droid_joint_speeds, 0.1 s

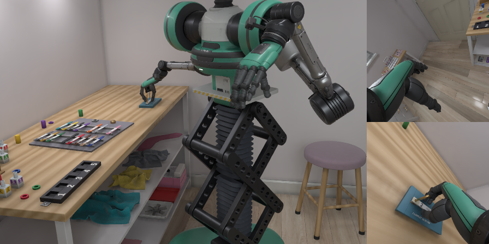R joints -44 15 83 74 69 -48 -45, -115 -752 35, -11 -13 -99, 61 -79 4, 21, tips 15 28 125, 25 64 126, 6 64 125, -10 42 57, -22 42 52. L joints -4 44 50 138 65 -109 9, 321 404 333, 0 0 -100, -100 0 0, 96, tips 15 12 123, 21 -106 124, 4 -106 125, -13 -107 122, -28 -104 102. Torso joints 299. Base. Camera 1012 1027 576, -58 -75 -31, -79 62 -4

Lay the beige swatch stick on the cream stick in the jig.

[-0.09, -0.03, 0.06, 0.16, -0.01, -0.09, 0.12, 0.80, -0.001, 0.020, 0.000, 0.000, -0.014, 0.000, 0.000, -0.022, -0.001, 0.001, 0.003, -0.012, 0.009, -0.014, 0.029, 0.00, 0.00, 0.00, 0.00, 0.00, 0.00, 0.00, 0.00, 0.000, 0.000, 0.000, 0.000, 0.000, 0.000, 0.000, 0.000, 0.000, 0.000, 0.000, 0.000, 0.000, 0.000, 0.000, 0.000, 0.000, 0.000, 0.00]
